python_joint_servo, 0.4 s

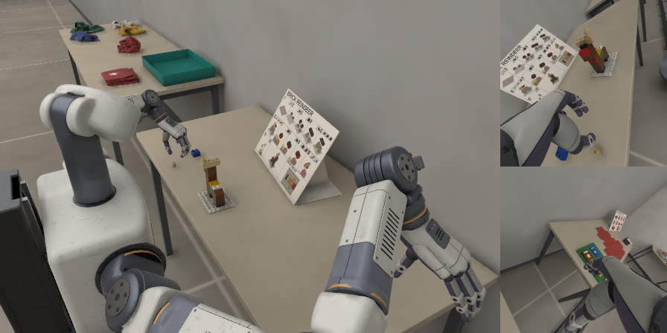R joints 134 65 -109 103 -106 111 -90, 498 -439 328, 0 0 -100, 42 -91 0, 96, tips 15 -12 123, 21 106 124, 4 106 125, -13 107 122, -28 104 102. L joints 47 97 -60 72 136 -72 -82, 398 623 92, 0 -1 -100, -67 74 -1, 42, tips 15 -18 124, 24 -75 125, 6 -75 125, -10 -40 66, -21 -39 59. Torso joints 596. Base. Camera 25 -700 853, 39 75 -53, 88 -48 -2
right.servo_j([2.342, 1.134, -1.902, 1.801, -1.856, 1.941, -1.564])
right.gripper.move(0.096)
right.move_thumb(0.015, -0.012, 0.123)
right.move_index(0.021, 0.106, 0.124)
right.move_middle(0.004, 0.106, 0.125)
right.move_ring(-0.013, 0.107, 0.122)
right.move_little(-0.028, 0.104, 0.102)
left.servo_j([0.822, 1.688, -1.039, 1.255, 2.372, -1.249, -1.428])
left.gripper.move(0.042)
left.move_thumb(0.015, -0.018, 0.124)
left.move_index(0.024, -0.075, 0.125)
left.move_middle(0.006, -0.075, 0.125)
left.move_ring(-0.010, -0.040, 0.066)
left.move_little(-0.021, -0.039, 0.059)
torso.move(0.596)
base.move(0.000, 0.000, 0.000)

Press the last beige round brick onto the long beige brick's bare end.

left.servo_j([0.797, 1.575, -1.066, 0.992, 2.387, -1.316, -1.599])
left.move_index(0.024, -0.076, 0.125)
left.move_little(-0.021, -0.039, 0.060)
